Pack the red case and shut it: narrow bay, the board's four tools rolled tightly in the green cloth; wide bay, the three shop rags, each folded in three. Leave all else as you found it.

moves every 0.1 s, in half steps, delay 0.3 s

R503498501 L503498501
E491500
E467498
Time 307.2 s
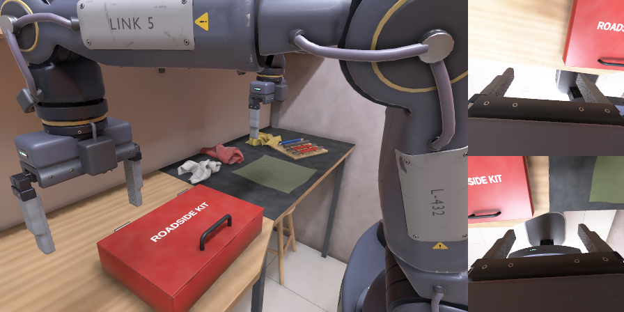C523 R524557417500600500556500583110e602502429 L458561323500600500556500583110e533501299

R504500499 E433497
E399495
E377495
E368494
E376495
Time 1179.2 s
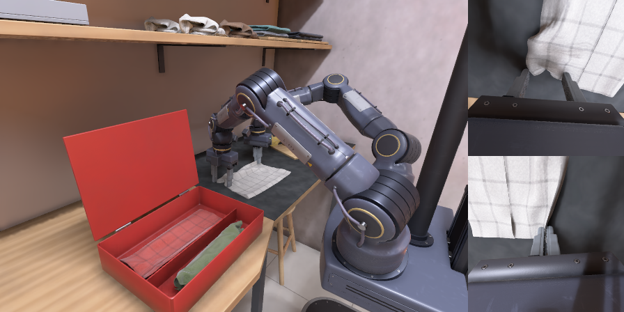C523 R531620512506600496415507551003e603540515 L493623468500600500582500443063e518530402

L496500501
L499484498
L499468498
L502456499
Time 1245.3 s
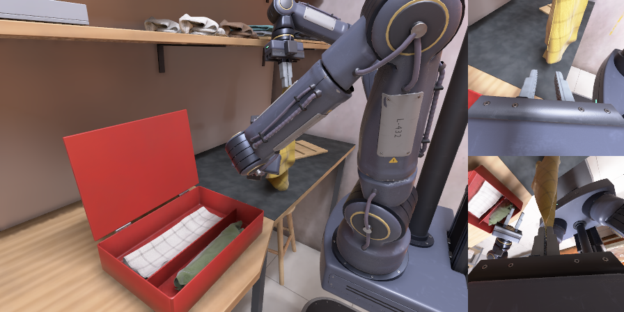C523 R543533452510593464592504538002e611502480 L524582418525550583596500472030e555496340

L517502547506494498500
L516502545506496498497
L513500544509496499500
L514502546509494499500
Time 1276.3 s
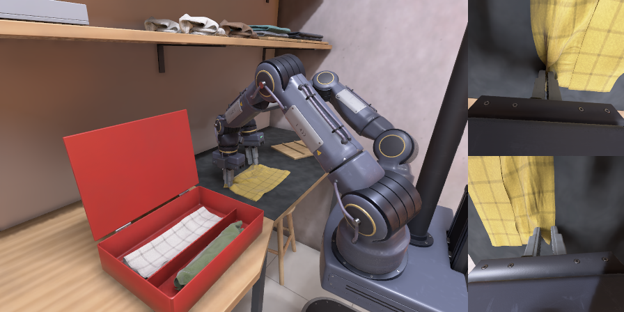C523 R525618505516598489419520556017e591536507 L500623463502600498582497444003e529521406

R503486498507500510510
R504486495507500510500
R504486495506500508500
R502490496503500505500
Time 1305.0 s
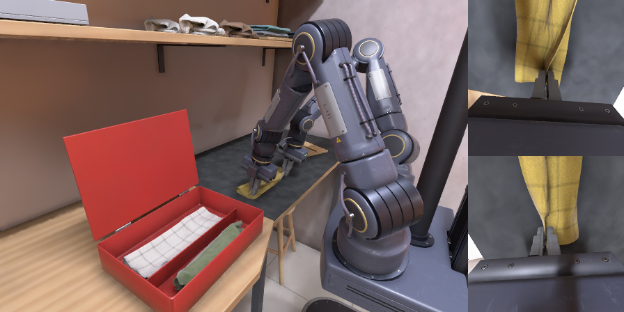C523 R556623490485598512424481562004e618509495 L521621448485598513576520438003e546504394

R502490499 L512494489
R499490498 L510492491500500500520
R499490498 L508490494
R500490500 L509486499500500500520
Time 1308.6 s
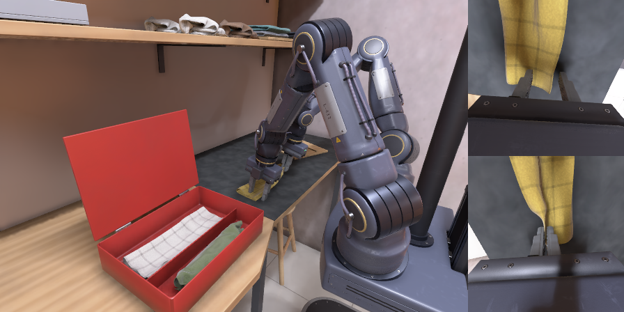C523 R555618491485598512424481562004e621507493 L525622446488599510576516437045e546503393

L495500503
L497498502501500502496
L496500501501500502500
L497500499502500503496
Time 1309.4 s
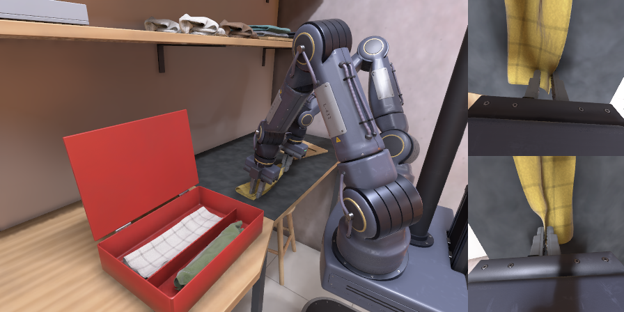C523 R556618491485598512424481562004e621508493 L523623448485598512576519438018e546504394

L497498502
L497500502501500502493
L497500502503500501500
L496498501503500501490
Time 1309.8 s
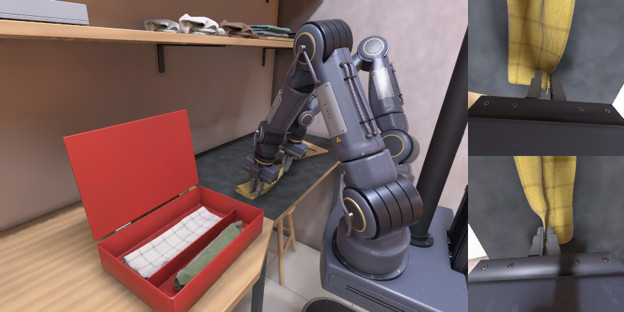C523 R556618491485598512424481562004e621508493 L522623448484598513576521438013e547504395

L496498501501500502500
L497500502
L498500501501500502500
hold
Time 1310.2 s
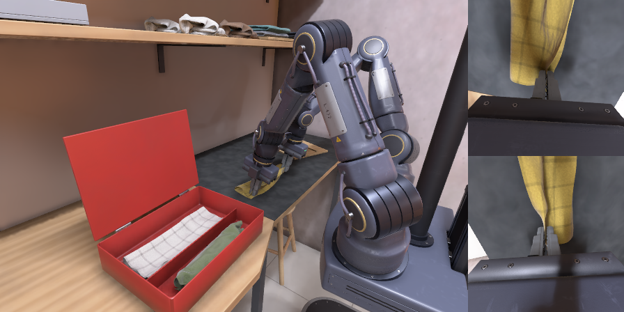C523 R556618491485598512424481562004e621508493 L521622449483598514576522438002e547504395

hold
hold
L502494499
L502488499500500500510
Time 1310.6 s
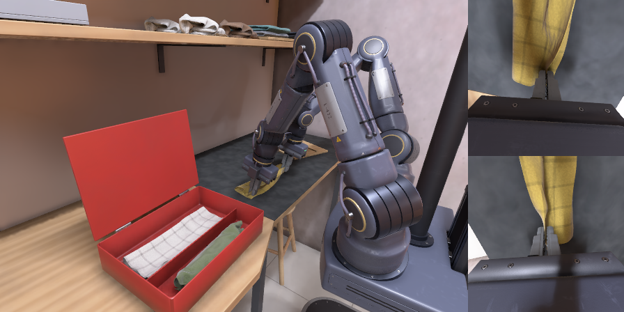C523 R556618491485598512424481562004e621508493 L521622449483597515575523438002e547504395

L505490497500500500509
L507494493500500500520e511494498
L510494491
R501496497 L512492492500500500521
R499488498 L512490497
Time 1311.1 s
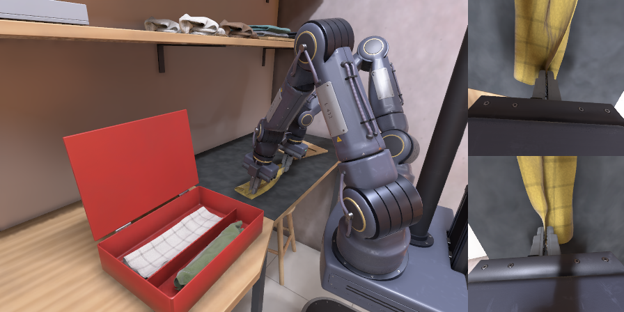C523 R556618491485598512424481562004e621508493 L521621449483597515575523438002e547503394

R494478499500498500500 L513486501500500500523
R494474499 L513484505
R493474497500498500500 L512482507500500500506
R494474499 L513482508
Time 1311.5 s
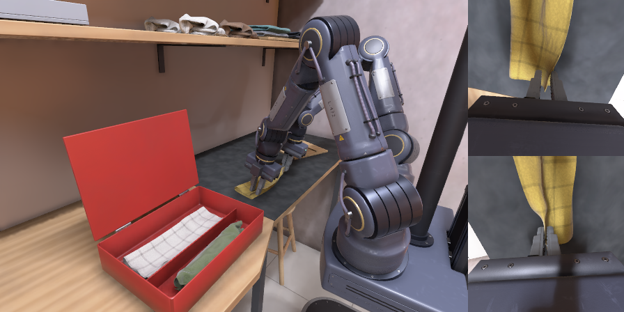C523 R555617491485598512424481562004e622507493 L523620448483597514575522438022e550502393

R492474498 L513482508500500500506
R494474499500498500500 L513482508
R493474497 L511484505
R494474499 L507490503
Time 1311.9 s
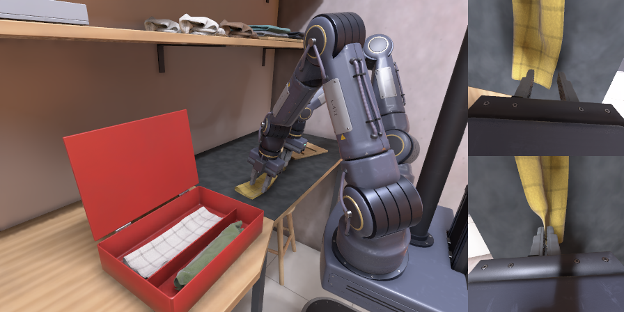C523 R554612491485598512423481561004e624506491 L526616450483597514575522438040e551501391

R493474497500498500500 L503496501
R493474497
R494476499500498500500
R496484498
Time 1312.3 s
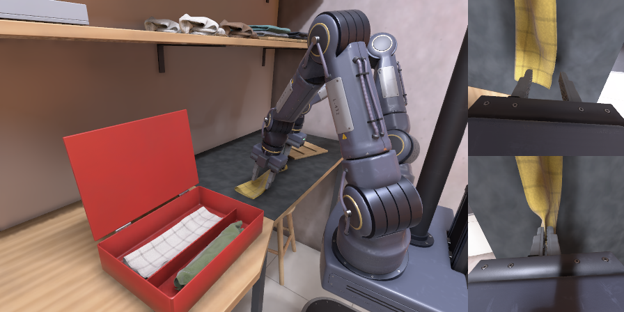C523 R552607491485598512423481561004e625505490 L528613451483597514575522438046e553500391

hold
hold
hold
L506502501509498499500
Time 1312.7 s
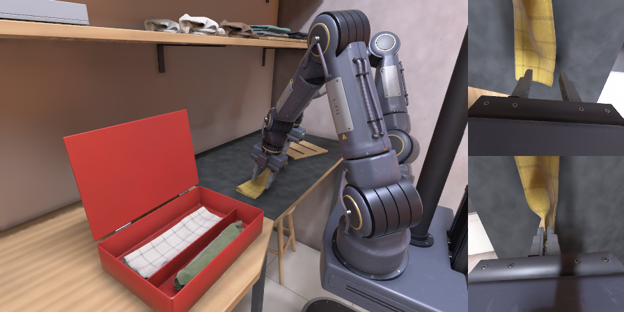C523 R551603491485598511422481560004e627504489 L528613452483597514575522438046e553500391

L508506504518496498500
L509508503522494497500
L509508503522494497500
L509508503521494498500
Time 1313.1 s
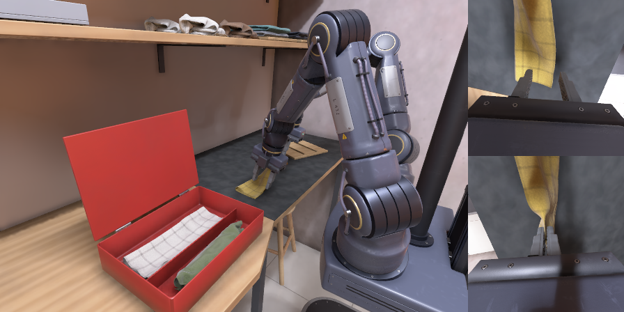C523 R551603491485598511422481560004e627504489 L528614452483597518576524440046e553500390

L508506504519494499500
L507508503514496500500
L503510501
L500510500506500501500
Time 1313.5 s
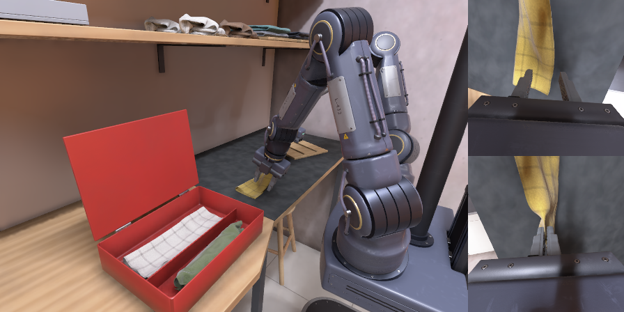C523 R551603491485598511422481560004e627504489 L530616453484594530579531447046e553499389

L499510498504500502500
L501510497
L500510500501500502497
L498506501
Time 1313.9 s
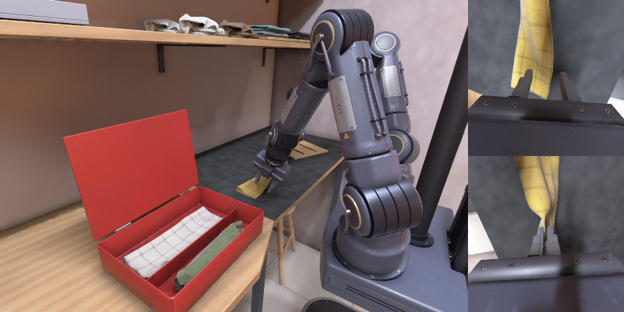C523 R551603491485598511422481560004e627504489 L530618454483591537580535451046e554499390

L497502502500500500493
L496500501
L496502501500500500492
L497502502
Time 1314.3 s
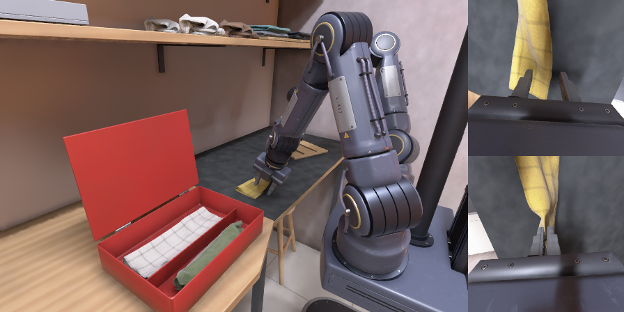C523 R551603491485598511422481560004e627504489 L530620454482591538579536451046e555500393

L495500503499500498495
L494500502498500497500
L496500501498500497495
L498502501498500497500
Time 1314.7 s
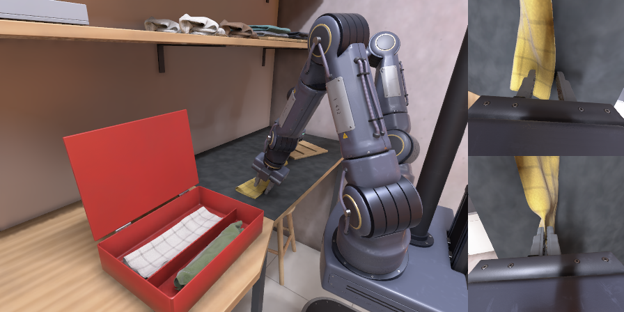C523 R551603491485598511422481560004e627504489 L529620455482591537579536451030e554501393

L498502501498502497494
L497502499498502497500
L498500501498502497494
L498500501498500497500
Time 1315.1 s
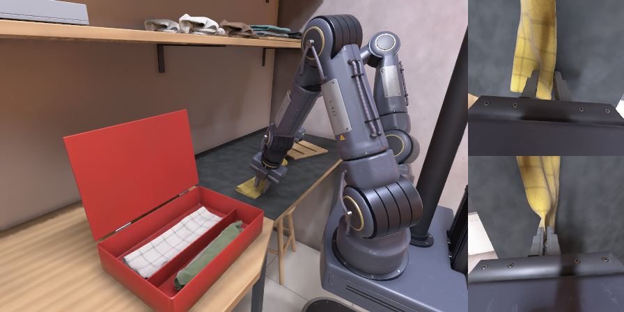C523 R551603491485598511422481560004e627504489 L528621455485592536580533450020e550502393

L498502501497500495495
L496502501
L497502502498502497493
L498502501498502497500
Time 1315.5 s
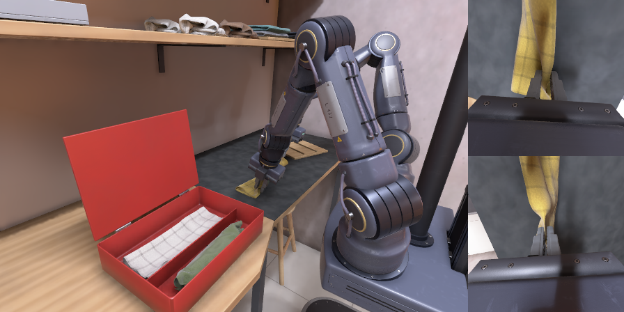C523 R551603491485598511422481560004e627504489 L527621456487593534581530449013e547502392

L497502499497502495500
L496502501497500495500
L496502501496500498500
hold
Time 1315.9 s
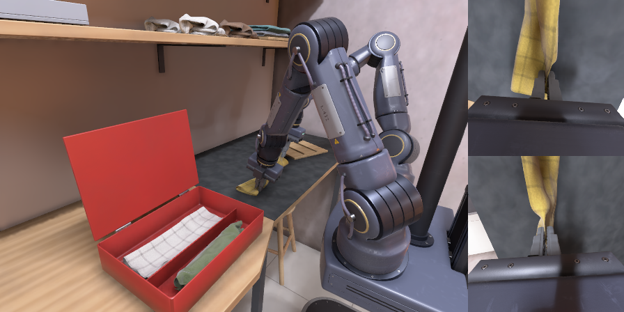C523 R551603491485598511422481560004e626504489 L527622457491594532581526447004e544504391

hold
L499502496500500500500
hold
hold
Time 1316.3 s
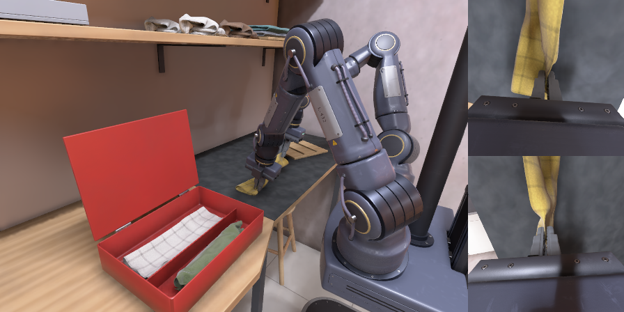C523 R551603491485598511422481560004e626504489 L526622457492595531581524447004e541505391

hold
R500492500503498501500 L498484497497500502500
R501488502 L498466494493498504500
R500486500504498502500 L498458494493498504495
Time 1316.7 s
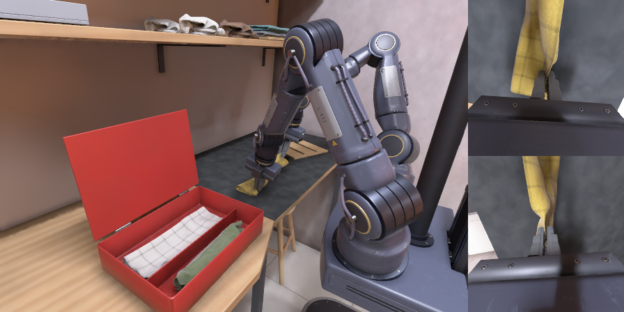C523 R551603491485598511422481560004e626504489 L526622457493595531581524447004e541505391

R500486500504498502500 L500458493493498504500
R500486500504496502500 L498456494493498504500
R500486500 L501454494494498506500
R502486499503498501500 L501456494494498506500
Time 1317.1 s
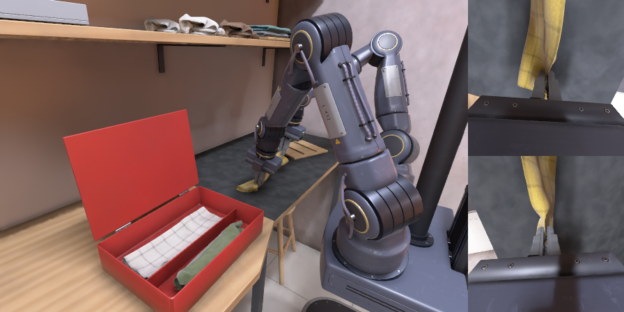C523 R551601491484598513422480559004e627503488 L526615456490596527581524446003e544502388

R502486499503498501500 L501458494493498504500
R500486500503496501500 L499456496493498504500
R500486500503496501500 L501456494493500504500
R499486498504498502500 L500456493493500504500
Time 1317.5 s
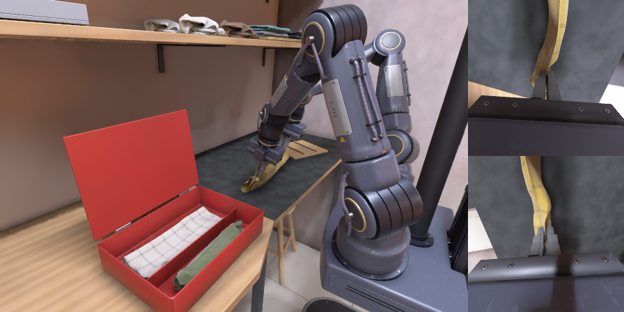C523 R551598491483598514421478557004e629503487 L526606455486596523581524446002e548499384

R498482494504498502500 L497458488495498503500
R490474482506498501500 L488458479498498504500
R482466469510498501500 L482458466501500504500
R478460460512500499500 L476456458502500506500
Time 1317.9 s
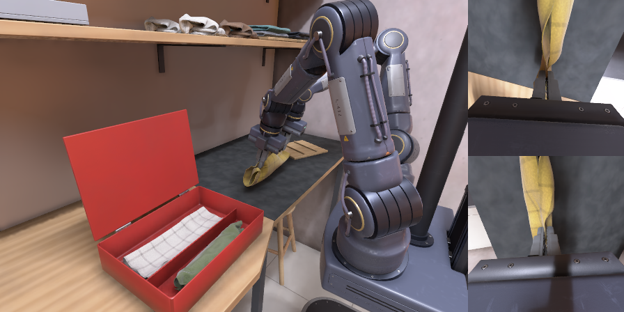C523 R551595491482597516420476555004e630502486 L526597454483597518581524446002e551497380

R477458455510500501500 L474456455502500506500
R474458455510500501500 L476458454503500505500
R473460453510498501500 L475460452503500505500
R471468450507498500500 L471466450503500505500
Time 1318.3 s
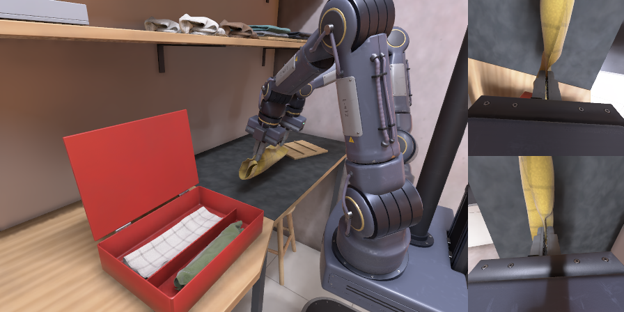C523 R547588485482596522419473553004e629501483 L521588447480596518580527446002e552495372

R469476446506500501500 L466474446
R461484442506500501500e445510504 L460486440502498503500
R458492437 L458492437
R456496435502500503500 L456496435502500503500
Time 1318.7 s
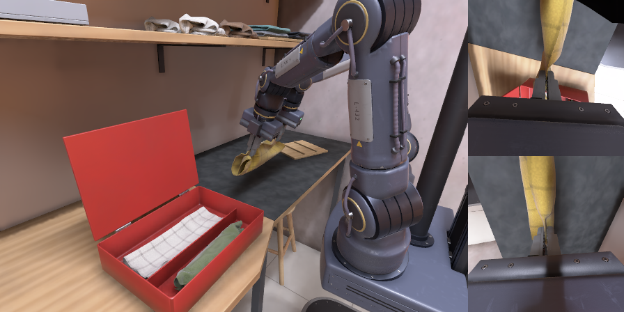C523 R541581475482594527419470550004e623500482 L515581437477595520579531447002e554494359

R456498435 L455496436
R454498432502498503500 L454498432501500504500
R454498435 L454498432
R455498434502498503500 L455498434501500504500
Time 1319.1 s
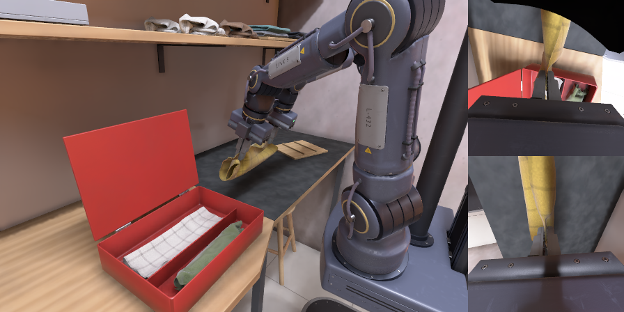C523 R532579462481594530420467550004e611503481 L506579424475594522579533448002e555494349

R455498434 L455496436502500503500
R455498434502500503500 L455496434
R455498436502500503500 L456496435502498503500
R455498436 L455498436
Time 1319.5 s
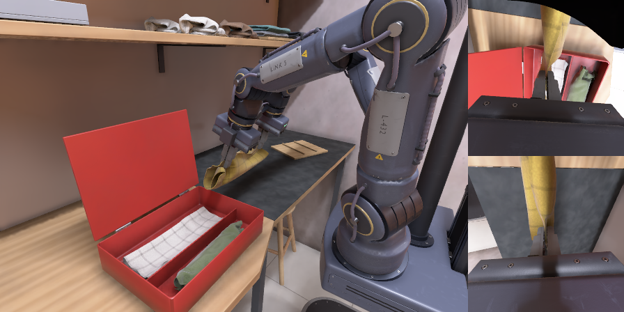C523 R522579448479593531420466549004e597505476 L496579411473594522578535448002e557495341

R455498441501498504500e447524461 L455500441
R454502446 L454502446499500503500
R454504454502500503500 L454502454501500504500
R452506458502500503500 L452506458
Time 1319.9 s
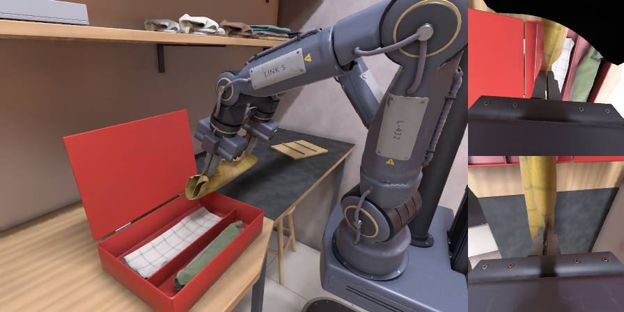C523 R512579435478592532420464548004e585509467 L486579397472593524578537449002e559496337

R453508462 L451508463502500503500
R452510468 L452510468
R452510468502498503500 L452510468
R452510468 L453510469501500502500
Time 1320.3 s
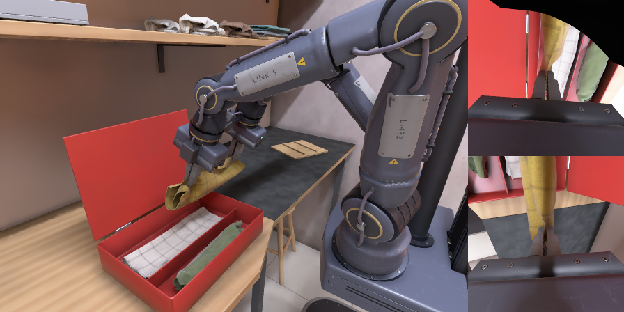C523 R502580425477592532421463548004e575515458 L476580387471593524577538449002e558496338

R452510468 L452510468502500503500
R451512470501500504500 L452510468
R454512471 L454510471e466508528
R461516478 L462514480499500503500e466508528
